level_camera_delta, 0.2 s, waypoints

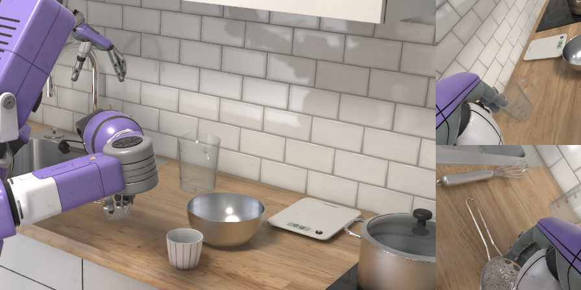R -217 660 1612, 16 97 -18, 18 15 97, 58, tips 15 9 124, 21 82 125, 4 82 125, -12 76 122. L -292 399 1831, 0 100 0, -98 0 -18, 96, tips 15 12 123, 21 -106 124, 4 -106 125, -13 -107 122. Camera 730, 1 30 95, 100 -4 0

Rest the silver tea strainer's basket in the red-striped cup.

R500475500500500500485t501512499i500493499m500496499r500500500
